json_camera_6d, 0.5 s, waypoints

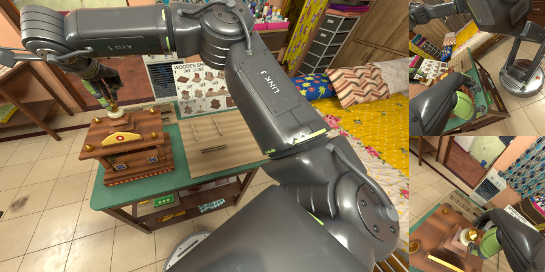R -299 -108 449, 0 67 75, -28 -72 64, 40, tips 14 20 124, 24 74 125, 6 75 125, -10 41 66, -21 39 59. L -433 173 260, 0 68 73, -94 26 -24, 33, tips 15 -23 124, 24 -71 125, 6 -71 126, -10 -40 66, -21 -39 60. Base. Head -34 48. Camera 1350, 0 -67 -74
{"right": {"position": [-0.299, -0.108, 0.449], "rotation": [-0.961, 0.208, -0.181, -0.276, -0.716, 0.641], "gripper": 0.040, "thumb": [0.014, 0.020, 0.124], "index": [0.024, 0.074, 0.125], "middle": [0.006, 0.075, 0.125], "ring": [-0.010, 0.041, 0.066], "little": [-0.021, 0.039, 0.059]}, "left": {"position": [-0.433, 0.173, 0.260], "rotation": [0.354, 0.684, -0.638, -0.935, 0.261, -0.239], "gripper": 0.033, "thumb": [0.015, -0.023, 0.124], "index": [0.024, -0.071, 0.125], "middle": [0.006, -0.071, 0.126], "ring": [-0.010, -0.040, 0.066], "little": [-0.021, -0.039, 0.060]}, "base": [0.000, 0.000, 0.000], "head": [-0.593, 0.837]}

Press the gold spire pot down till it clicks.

{"right": {"position": [-0.299, -0.108, 0.449], "rotation": [-0.961, 0.208, -0.181, -0.276, -0.716, 0.641], "gripper": 0.023, "thumb": [0.015, 0.026, 0.124], "index": [0.024, 0.068, 0.125], "middle": [0.006, 0.069, 0.125], "ring": [-0.010, 0.041, 0.066], "little": [-0.021, 0.039, 0.059]}, "left": {"position": [-0.434, 0.173, 0.260], "rotation": [0.354, 0.684, -0.638, -0.935, 0.260, -0.240], "gripper": 0.033, "thumb": [0.016, -0.023, 0.124], "index": [0.024, -0.070, 0.126], "middle": [0.006, -0.071, 0.126], "ring": [-0.010, -0.040, 0.066], "little": [-0.021, -0.039, 0.059]}, "base": [0.000, 0.000, 0.000], "head": [-0.590, 0.837]}
